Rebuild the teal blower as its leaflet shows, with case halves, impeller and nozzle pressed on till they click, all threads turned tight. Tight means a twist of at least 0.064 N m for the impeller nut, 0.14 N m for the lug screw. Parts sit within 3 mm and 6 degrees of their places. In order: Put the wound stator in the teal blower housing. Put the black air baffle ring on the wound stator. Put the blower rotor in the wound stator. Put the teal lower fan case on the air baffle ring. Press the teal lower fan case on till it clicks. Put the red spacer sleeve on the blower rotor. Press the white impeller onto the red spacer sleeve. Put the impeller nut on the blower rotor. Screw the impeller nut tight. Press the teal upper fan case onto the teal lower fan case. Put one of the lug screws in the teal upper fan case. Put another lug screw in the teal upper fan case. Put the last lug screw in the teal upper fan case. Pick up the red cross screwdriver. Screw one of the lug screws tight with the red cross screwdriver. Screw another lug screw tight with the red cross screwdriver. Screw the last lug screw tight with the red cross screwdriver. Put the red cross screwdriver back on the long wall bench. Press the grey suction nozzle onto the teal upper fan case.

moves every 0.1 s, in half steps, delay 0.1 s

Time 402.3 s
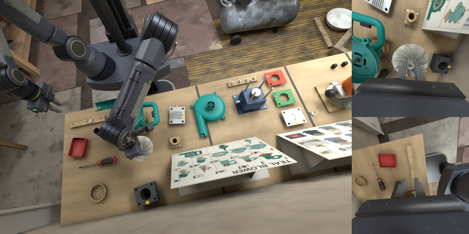C568 R354664329500600500494500600022e332572391 L441675287500600499534499406021e475597350

L458458576
L454468580
L454480584
L454492586
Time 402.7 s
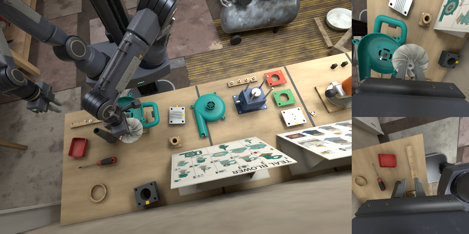C568 R354664329500600500494500600022e332572391 L432664305500600499534499406021e475586361

L458506576
L464518564
L476528538
L484532520
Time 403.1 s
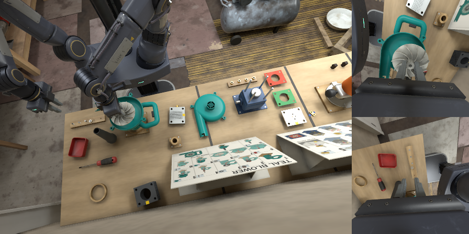C568 R354664329500600500494500600022e332572391 L424664322500600499534499406021e474580369

L494522506
L496508498
hold
hold
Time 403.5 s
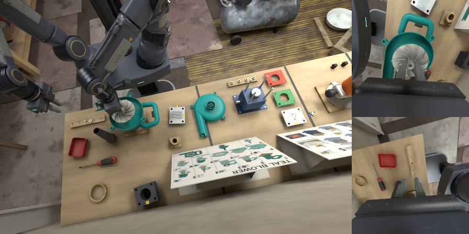C568 R354664329500600500494500600022e332572391 L422669326500600500534500406021e473580369

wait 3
L498512496
L498522498
L498524498500498500500
L498522496
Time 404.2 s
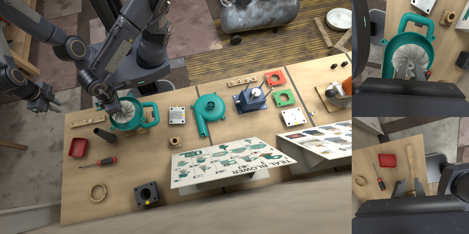C568 R354664329500600500494500600022e332572391 L422671326500600500534500406021e473581368

L496524496
L498526496
L498528496
L498528496
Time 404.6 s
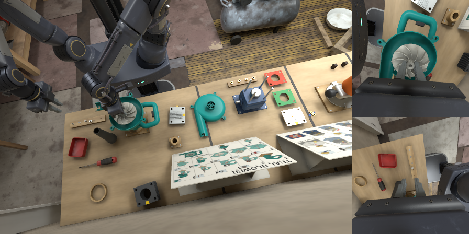C568 R354664329500600500494500600022e332572391 L422676326500600500535500406021e472582366

L498524496
L498518496
L498512498
hold
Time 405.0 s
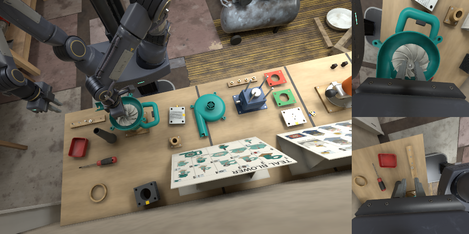C568 R354664329500600500494500600022e332572391 L422681326500600500535500406021e471583364

hold
L498508496
L496512496
L496518496
L498522498
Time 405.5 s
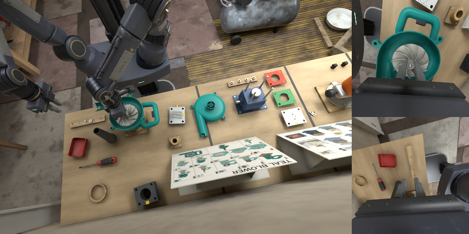C568 R354664329500600500494500600022e332572391 L422681325500600499535500406021e471583364

L498526498
L498530496
L500534498
L500538498
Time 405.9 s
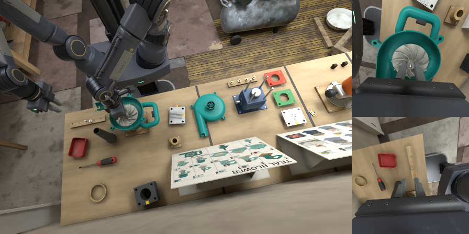C568 R354664329500600500494500600022e332572391 L422681326500600499535499406021e471583363

L500538498
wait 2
L500528498
L500518498
L500510498
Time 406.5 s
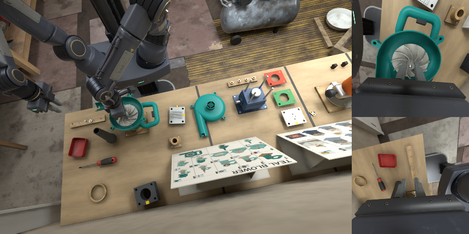C568 R354664329500600500494500600022e332572390 L422681325499600499535500406021e471584363

L500504498502500500510
L500502498
hold
hold
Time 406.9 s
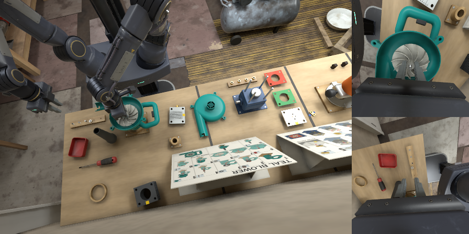C568 R354664329500600500494500600022e332572391 L422681325499600500535500406021e472584364

hold
hold
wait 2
R500520498500490500496 L496484496
R504540500500478500500 L496466496498500502469
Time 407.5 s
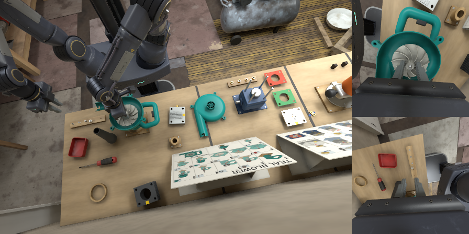C568 R354664329500600500494500600022e332572391 L422681326499600500535500406031e471583364

R506556500500468500500 L498464496494500514500
R506568502500460500500 L502472498490500528500
R508574502500458500500 L506484500486502538500
R508578502500456500500 L508492502484502542500
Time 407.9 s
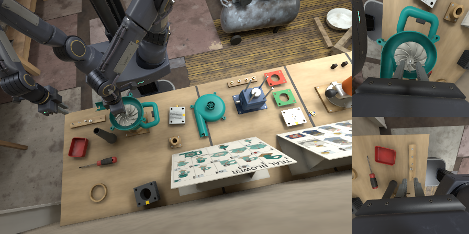C568 R355675330500600500471500596018e330573385 L422674326489599496535500406031e477581370

R508578502500454500500 L510498502486500544500
R506578500500454500500 L510502500486500546500
R506572500500458500500e488516468 L512502500484500546500
R506568500500462500500 L512502500482500544500
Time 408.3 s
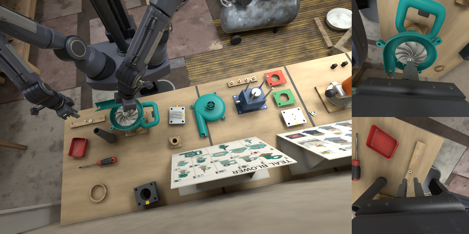C568 R357691331500600500441500580018e327578371 L425673327457589485535501406000e492581381

R502554500500470500500 L510502500484500542500
R502542500500476498500 L512502498486500542500
R500524498500486498500 L512500498486500536500
L508502498488500528500
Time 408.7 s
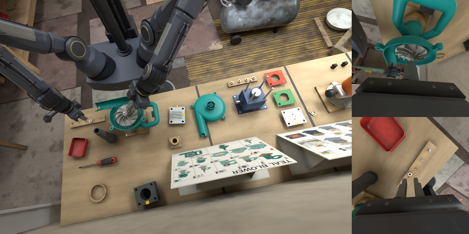C568 R358703332500600500423500563018e324584359 L428673328431568475535501406000e510590386

L502512498494500516500
L498524496
L496530494
L496530494
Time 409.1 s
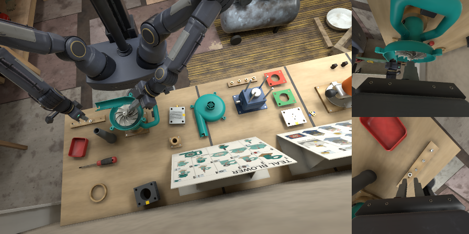C568 R358704332500600500422500562018e323584359 L430675329423557471535500406000e520600387

L498524496
L498518496
hold
hold
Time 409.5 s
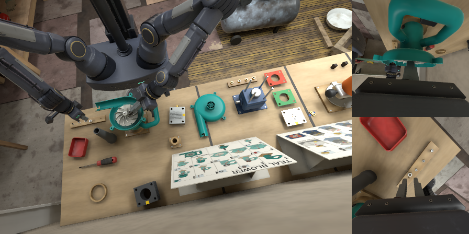C568 R358704332500600500422500562018e323584359 L430679329423557471535500406000e522604384

hold
hold
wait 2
R500520496
R500540494
